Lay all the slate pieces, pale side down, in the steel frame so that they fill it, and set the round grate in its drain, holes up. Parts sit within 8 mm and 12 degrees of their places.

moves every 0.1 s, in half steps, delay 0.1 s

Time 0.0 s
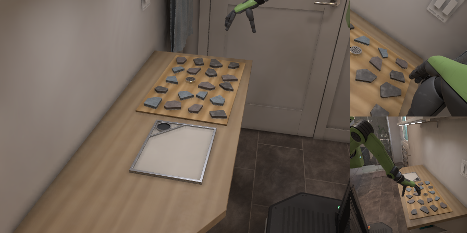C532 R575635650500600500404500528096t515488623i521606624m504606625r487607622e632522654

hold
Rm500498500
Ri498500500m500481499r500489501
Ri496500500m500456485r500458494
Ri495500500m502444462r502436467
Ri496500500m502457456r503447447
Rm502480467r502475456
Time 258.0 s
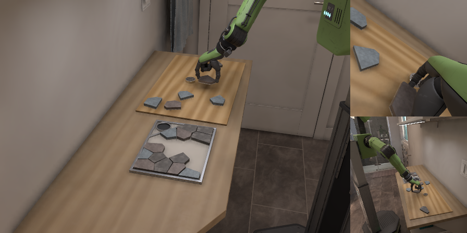C532 R536668597505600507409502542043t515507624i515586625m506544564r490542556e594561607

R491484424495476503500
R490478413492472503500
R490476407493470505500
R489476414493470505500
R493480428493476505500
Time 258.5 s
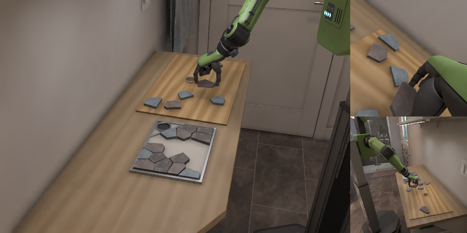C532 R534663576502600503402501521043t515507624i515586625m506545563r490543556e595563607

R495484451496482505500
R498492475497492503500
hold
hold
hold
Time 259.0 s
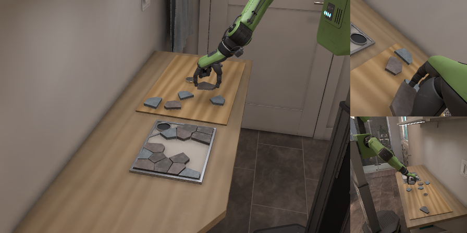C532 R533661568499600500401499511043t515507624i515586625m506545563r490543556e598566607

hold
hold
B500500505
B500500516
Rt502519498 B500500530
B500500544
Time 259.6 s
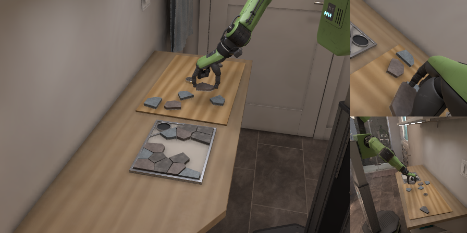C532 R531661565499600500400499508043t515507624i515586625m506545563r490543556e596566606

R497498497 B500500555
B500500564
B500500571
R500500497500498500500 B500500576
B500500580
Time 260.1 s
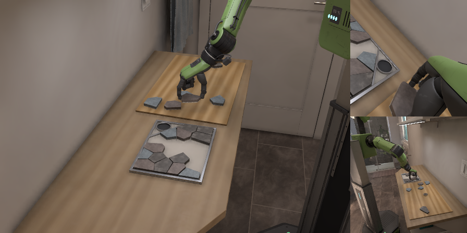C532 R516660541499600500401499486043t516508624i515586625m506545563r490543556e572565597

B500500581
B500500579
B500500575
B500500570
B500500561
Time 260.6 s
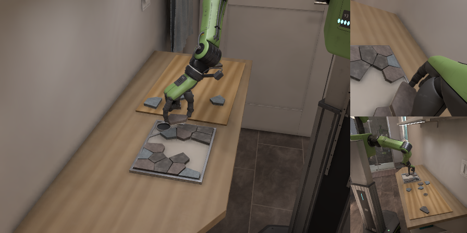C532 R505661507499600499409499458043t516508624i515586625m506545563r490543556e544566576

B500500552
B500500540
R502500501 B500500528
R502500501500502500500 B500500514
R500500503
